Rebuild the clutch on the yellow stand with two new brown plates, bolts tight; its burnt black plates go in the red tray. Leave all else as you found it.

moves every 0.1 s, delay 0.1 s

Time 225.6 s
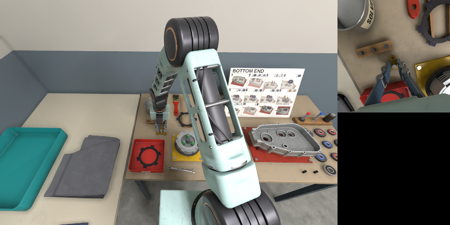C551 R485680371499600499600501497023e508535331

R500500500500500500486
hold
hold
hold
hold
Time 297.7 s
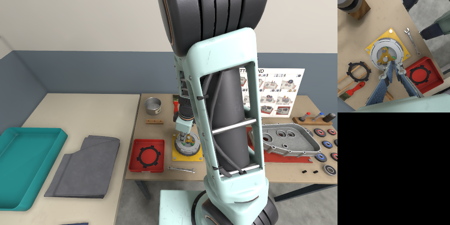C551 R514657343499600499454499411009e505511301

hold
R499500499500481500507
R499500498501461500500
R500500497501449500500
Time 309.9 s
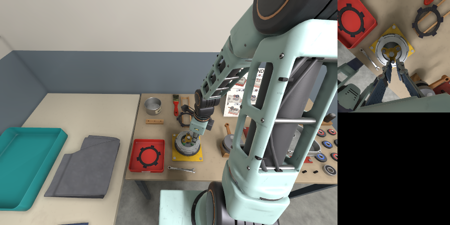C551 R528656341500600499535501594016e535507303

R500500503500442500500
R499500503500446500500
R499500502500466500500
R500500501500488500500
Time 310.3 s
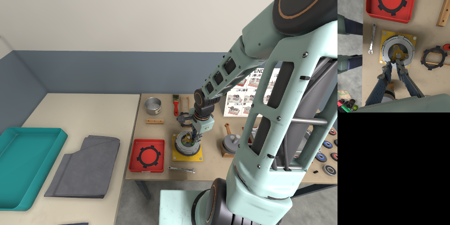C551 R528656342499600499456501590016e542509304

hold
hold
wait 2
R500501500
hold
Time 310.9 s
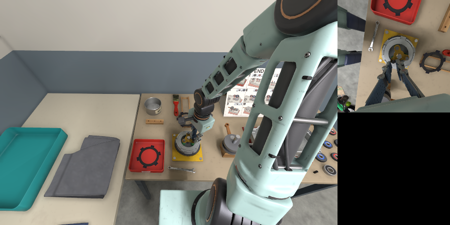C551 R528656343499600499452501588016e543509304

hold
hold
R500500499500506500492
R500500499500515500500
R500500498500530500500
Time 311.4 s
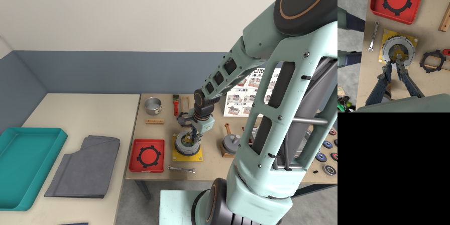C551 R528656342499600499455501589016e543509304

R501500496500545500500
R500500496500552500497
R500500496499554500497
R499500496499555500500
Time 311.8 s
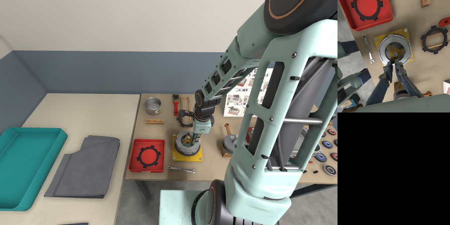C551 R528656342499600500514500599009e538508303

R498500497499555499500
R497500497499554499500
R497500498500554500500
R497500498500551500500
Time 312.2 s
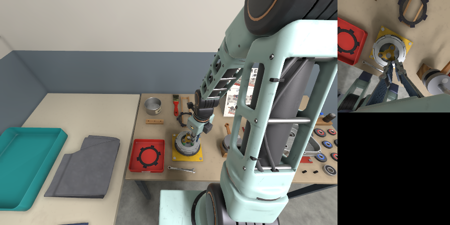C551 R528657340500600499588501547009e529507302

R497500499500543500500
R498500499500525500500
R499500499500508500500
hold
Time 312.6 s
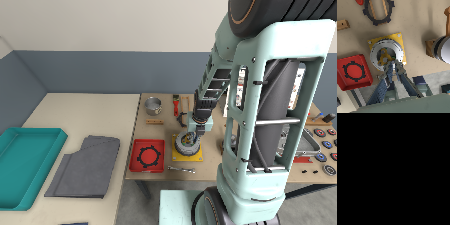C551 R527657340500600500600500499009e526507302

hold
R501500500499481500507
R503500500499461500500
R503500501500449501500
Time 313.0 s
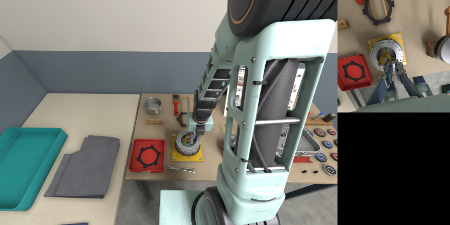C551 R527657340500600499600500508010e527507302

R503499502500444501500
R503500503500442500500
R502500504500442500500
R502500504500442500500
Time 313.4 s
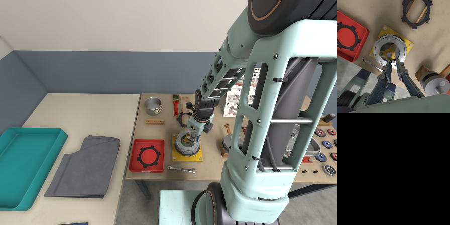C551 R528657340500600499563501578016e534507303

R501500503500442501500
R500501503500442501500e514502502
R499500503500445500500
R499500502500466500500
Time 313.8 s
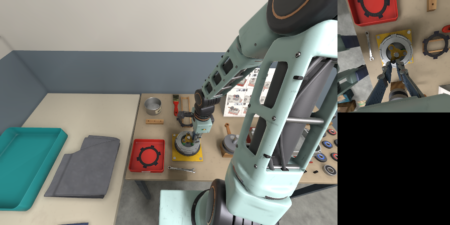C551 R528657342499600499470501595016e542509304

R500500501
hold
R500500500501500500500
hold
